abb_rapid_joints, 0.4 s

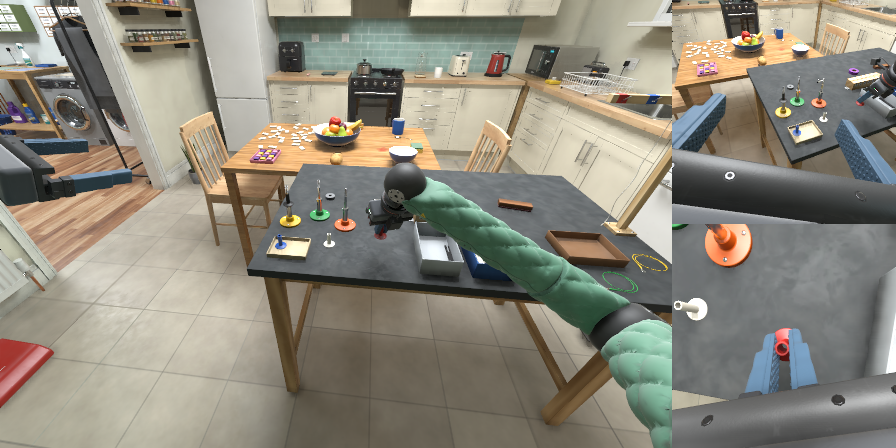R joints 54 38 -50 115 -131 97 46, 781 -138 92, 44 9 -89, 20 -98 0, 11. L joints 24 40 24 143 -109 84 -2, 573 363 381, 84 -49 -24, -53 -82 -21, 110. Torso joints 577. Camera 148 0 553, 82 -2 -57, -2 -100 0
T_ROB_R: MoveAbsJ [54.4,38.0,-50.4,115.4,-130.9,96.5,45.7], vmax, fine, tool0;
T_ROB_R: g_MoveTo 11.3;
T_ROB_L: MoveAbsJ [23.8,40.2,24.0,143.0,-109.0,83.8,-1.7], vmax, fine, tool0;
T_ROB_L: g_MoveTo 110.0;
Set_torso [576.6];

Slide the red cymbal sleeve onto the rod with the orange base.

T_ROB_R: MoveAbsJ [61.4,31.0,-51.2,105.7,-130.3,97.8,42.7], vmax, fine, tool0;
T_ROB_R: g_MoveTo 7.5;
T_ROB_L: MoveAbsJ [23.7,40.2,24.2,143.1,-108.9,83.8,-1.6], vmax, fine, tool0;
